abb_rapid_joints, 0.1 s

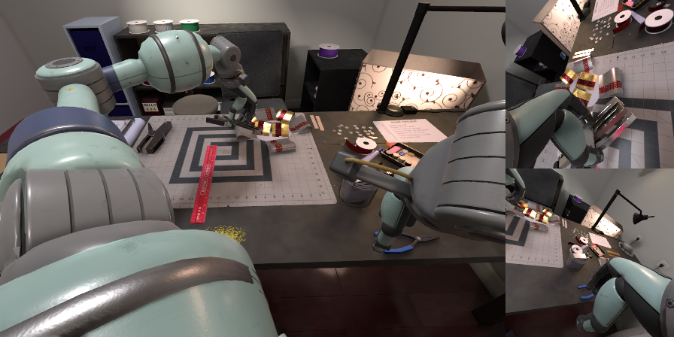R joints 98 4 -82 123 -116 98 -83, 359 113 204, -1 0 -100, 94 34 -1, 46, tips 15 16 124, 21 78 126, 4 77 126, -12 78 122. L joints -27 88 28 92 80 -73 8, 433 612 105, -33 6 -94, -94 -15 31, 43, tips 15 -13 124, 21 -71 125, 4 -72 125, -12 -72 122. Torso joints 290. Camera 96 68 492, 43 60 -67, 81 -59 -1
T_ROB_R: MoveAbsJ [98.4,4.4,-82.3,123.4,-115.6,98.0,-83.3], vmax, fine, tool0;
T_ROB_R: g_MoveTo 46.4;
T_ROB_R: Set_thumb [15.3,16.2,124.3];
T_ROB_R: Set_index [20.7,77.7,125.8];
T_ROB_R: Set_middle [4.3,77.4,125.7];
T_ROB_R: Set_ring [-12.4,78.3,121.7];
T_ROB_L: MoveAbsJ [-26.6,88.4,27.9,91.6,80.1,-73.0,8.1], vmax, fine, tool0;
T_ROB_L: g_MoveTo 43.2;
T_ROB_L: Set_thumb [14.5,-12.9,124.2];
T_ROB_L: Set_index [20.9,-70.7,125.5];
T_ROB_L: Set_middle [3.7,-71.5,125.0];
T_ROB_L: Set_ring [-12.3,-71.8,122.3];
Set_torso [290.0];

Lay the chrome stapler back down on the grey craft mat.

T_ROB_R: MoveAbsJ [98.4,4.4,-82.3,123.5,-115.7,98.0,-83.3], vmax, fine, tool0;
T_ROB_R: g_MoveTo 46.3;
T_ROB_R: Set_thumb [15.3,15.8,124.5];
T_ROB_R: Set_index [20.7,77.6,125.8];
T_ROB_R: Set_middle [4.1,78.1,125.9];
T_ROB_R: Set_ring [-12.4,78.1,121.7];
T_ROB_L: MoveAbsJ [-24.8,81.8,32.2,91.3,76.9,-73.0,-4.5], vmax, fine, tool0;
T_ROB_L: g_MoveTo 28.4;
T_ROB_L: Set_thumb [16.1,-47.2,116.0];
T_ROB_L: Set_index [20.0,-51.6,120.3];
T_ROB_L: Set_middle [4.0,-62.7,122.1];
T_ROB_L: Set_ring [-12.0,-66.7,121.2];
